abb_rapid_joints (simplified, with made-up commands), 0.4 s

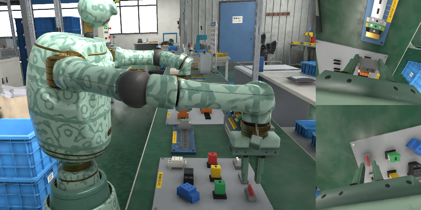R joints 98 42 -95 49 -118 100 67, 632 -419 57, -1 0 -100, -100 1 1, 21. L joints 96 42 -88 111 121 -110 14, 474 174 82, 0 1 -100, -100 1 0, 55. Torso joints 245. Base. Camera 445 -1066 427, -7 96 -26, 100 7 -3
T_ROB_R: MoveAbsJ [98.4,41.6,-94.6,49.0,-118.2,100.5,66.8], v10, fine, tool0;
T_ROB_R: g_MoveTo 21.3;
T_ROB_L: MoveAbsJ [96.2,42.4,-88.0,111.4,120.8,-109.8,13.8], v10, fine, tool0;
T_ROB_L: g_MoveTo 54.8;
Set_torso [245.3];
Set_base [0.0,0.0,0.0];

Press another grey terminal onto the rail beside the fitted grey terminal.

T_ROB_L: MoveAbsJ [98.5,26.5,-90.0,104.5,121.4,-108.6,22.3], v300, fine, tool0;
T_ROB_L: g_MoveTo 44.8;
Set_base [0.0,0.2,0.0];
